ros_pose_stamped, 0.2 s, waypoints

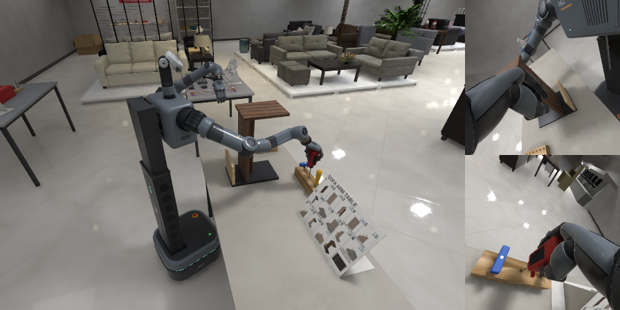R 716 -504 950, 4 1 -100, 79 -61 3, 34, tips 2 23 121, 26 69 124, 6 77 125, -14 67 121. L 446 123 1197, -5 -11 -99, 32 94 -12, 10, tips 17 -34 123, 25 -60 124, 6 -60 125, -14 -61 120. Base. Camera -407 -1207 1799, 49 67 -56, 80 -59 -1
right_pose: {position: {x: 0.7163, y: -0.5038, z: 0.9501}, orientation: {x: 0.896, y: 0.444, z: 0.018, w: 0.005}}
right_gripper: {position: 0.0336}
right_thumb: {thumb_x: 0.0025, thumb_y: 0.0228, thumb_z: 0.1211}
right_index: {index_x: 0.0256, index_y: 0.0692, index_z: 0.1244}
right_middle: {middle_x: 0.0056, middle_y: 0.0766, middle_z: 0.1251}
right_ring: {ring_x: -0.0144, ring_y: 0.0670, ring_z: 0.1214}
left_pose: {position: {x: 0.4457, y: 0.1232, z: 1.1973}, orientation: {x: -0.163, y: -0.985, z: 0.058, w: 0.015}}
left_gripper: {position: 0.0101}
left_thumb: {thumb_x: 0.0172, thumb_y: -0.0336, thumb_z: 0.1234}
left_index: {index_x: 0.0247, index_y: -0.0603, index_z: 0.1245}
left_middle: {middle_x: 0.0056, middle_y: -0.0602, middle_z: 0.1246}
left_ring: {ring_x: -0.0138, ring_y: -0.0608, ring_z: 0.1205}
base: {forward: 0.0000, left: 0.0000, turn_left: 0.000}

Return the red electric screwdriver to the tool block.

right_pose: {position: {x: 0.7156, y: -0.5035, z: 0.9470}, orientation: {x: 0.896, y: 0.443, z: 0.017, w: 0.005}}
right_gripper: {position: 0.0186}
right_thumb: {thumb_x: 0.0176, thumb_y: 0.0665, thumb_z: 0.1035}
right_index: {index_x: 0.0236, index_y: 0.0436, index_z: 0.1151}
right_middle: {middle_x: 0.0056, middle_y: 0.0558, middle_z: 0.1176}
right_ring: {ring_x: -0.0144, ring_y: 0.0663, ring_z: 0.1208}
left_pose: {position: {x: 0.4453, y: 0.1236, z: 1.1974}, orientation: {x: -0.163, y: -0.985, z: 0.058, w: 0.015}}
left_gripper: {position: 0.0103}
left_thumb: {thumb_x: 0.0171, thumb_y: -0.0331, thumb_z: 0.1236}
left_index: {index_x: 0.0244, index_y: -0.0596, index_z: 0.1245}
left_middle: {middle_x: 0.0056, middle_y: -0.0603, middle_z: 0.1247}
left_ring: {ring_x: -0.0133, ring_y: -0.0609, ring_z: 0.1205}
